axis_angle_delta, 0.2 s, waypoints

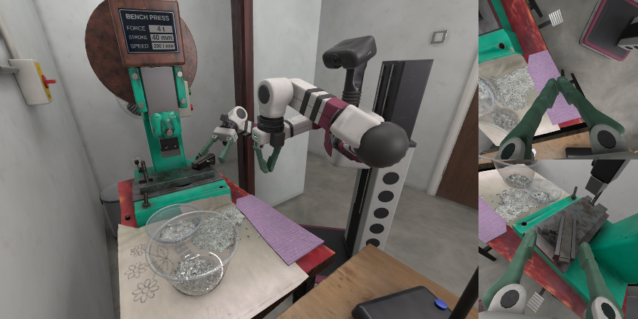R 541 247 105, 28 82 -49, 95 -32 0, 72. L 338 356 124, 8 -10 -99, -79 -61 0, 0. Camera 291 914 393, 20 -89 -40, -98 -20 -4

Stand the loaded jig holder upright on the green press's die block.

right position: 0.6 -0.8 -0.1; rotation: 0.94 -0.32 0.05 1.1
left position: 0.0 0.0 0.0
